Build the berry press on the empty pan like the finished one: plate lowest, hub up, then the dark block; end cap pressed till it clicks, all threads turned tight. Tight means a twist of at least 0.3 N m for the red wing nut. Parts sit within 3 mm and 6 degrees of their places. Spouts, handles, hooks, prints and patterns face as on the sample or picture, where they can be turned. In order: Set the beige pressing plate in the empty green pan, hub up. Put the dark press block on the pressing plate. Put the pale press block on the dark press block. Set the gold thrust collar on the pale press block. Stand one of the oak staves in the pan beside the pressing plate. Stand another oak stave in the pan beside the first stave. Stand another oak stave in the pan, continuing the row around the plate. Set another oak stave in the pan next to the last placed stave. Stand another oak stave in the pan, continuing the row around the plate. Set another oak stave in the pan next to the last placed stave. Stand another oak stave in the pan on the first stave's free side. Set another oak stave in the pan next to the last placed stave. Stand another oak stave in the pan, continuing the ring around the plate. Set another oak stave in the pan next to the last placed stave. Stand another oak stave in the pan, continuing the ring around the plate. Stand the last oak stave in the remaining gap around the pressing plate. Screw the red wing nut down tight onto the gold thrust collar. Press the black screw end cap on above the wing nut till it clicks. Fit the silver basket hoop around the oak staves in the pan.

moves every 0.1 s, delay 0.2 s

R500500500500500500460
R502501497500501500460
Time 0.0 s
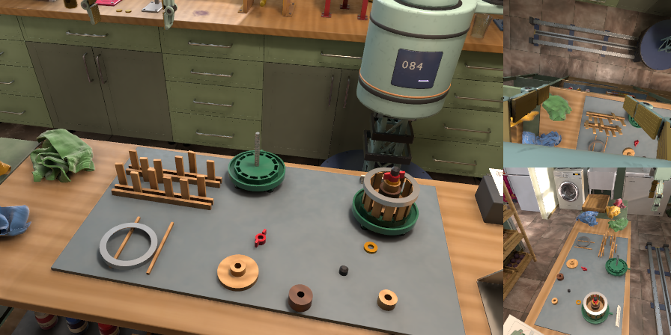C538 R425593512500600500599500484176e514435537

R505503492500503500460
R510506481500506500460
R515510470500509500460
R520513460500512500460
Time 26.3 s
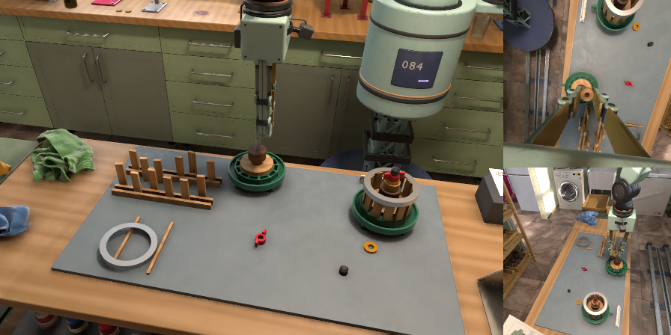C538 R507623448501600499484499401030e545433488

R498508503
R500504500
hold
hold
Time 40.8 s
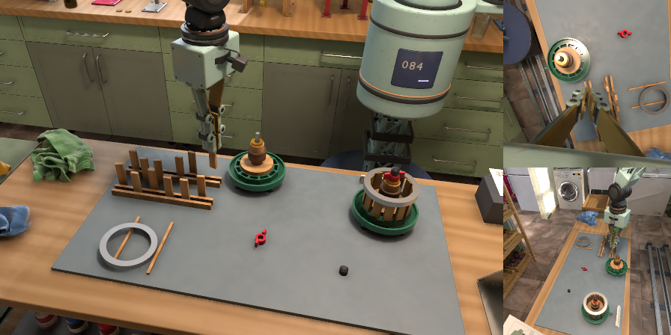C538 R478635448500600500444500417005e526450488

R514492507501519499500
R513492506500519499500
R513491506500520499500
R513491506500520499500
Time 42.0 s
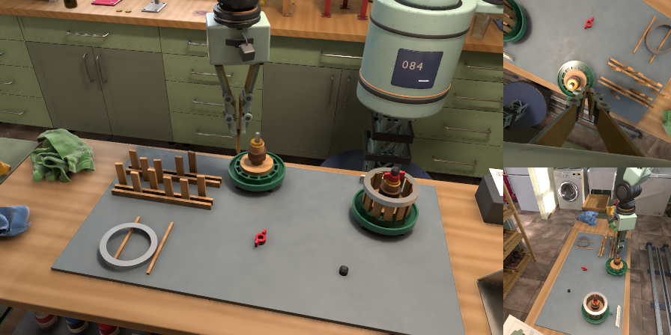C538 R492630455500600500401500490005e534440490

R500509500500511500500
R500506500500507500500
R500503500499504501500
hold
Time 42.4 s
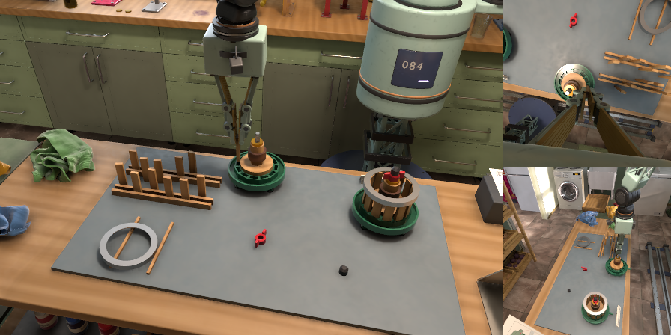C538 R492635455501600501401500510005e531445488

hold
hold
hold
hold
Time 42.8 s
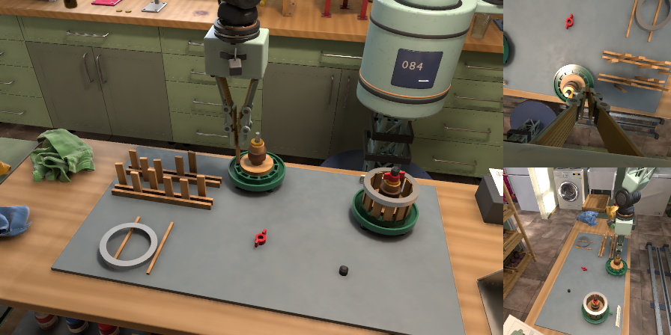C538 R492636455500600500401500516005e531445488

R500503500
R500506500
R499510500
R500511500
R500510500
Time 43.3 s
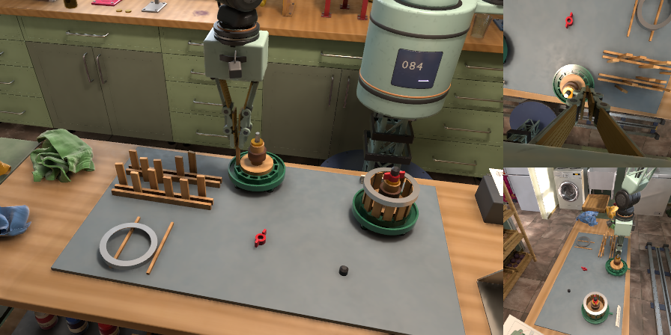C538 R492638455500600500401500515005e530446488

R500507500
hold
R500501500
hold
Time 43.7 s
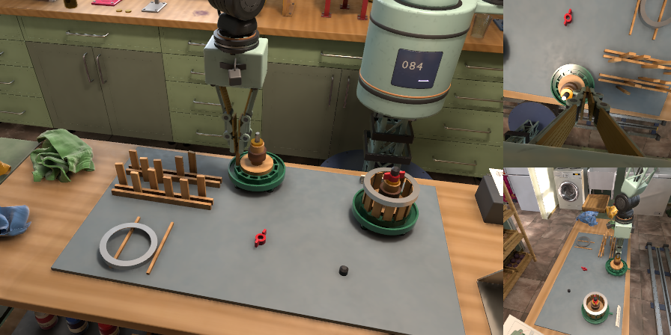C538 R492641455500600500401500515005e528449486

hold
R500501500501500500510
R500501500500500500508
hold
hold
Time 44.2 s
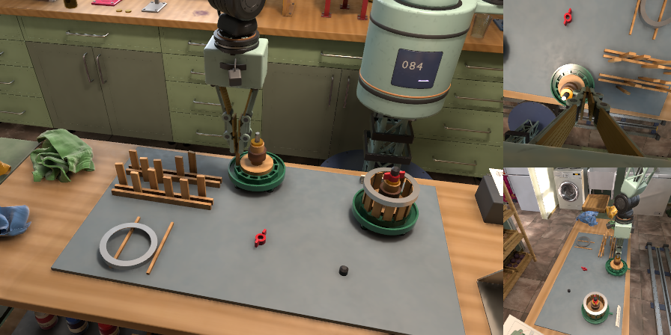C538 R492641455500600500401500516005e528449486

hold
hold
R500497500
R500492500
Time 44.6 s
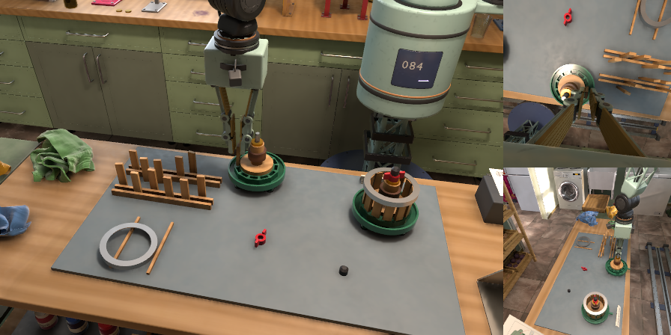C538 R492642455500600500401500515014e528449486

R500489500
R500490500500498500500
R500491500501494500509
R500489500501489500500
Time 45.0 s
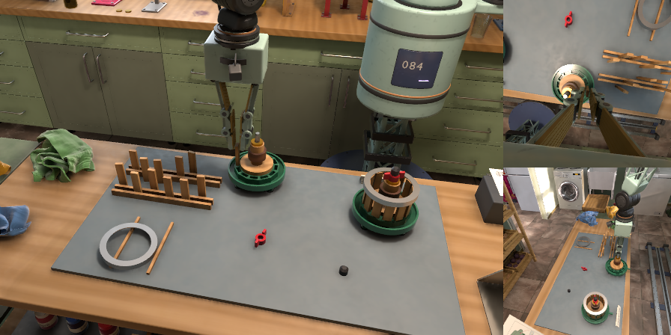C538 R492638455500600500401500515014e529447487

R500486500500485500500
R500483500500483499500
R499484499500482499500
R498487497500481500500
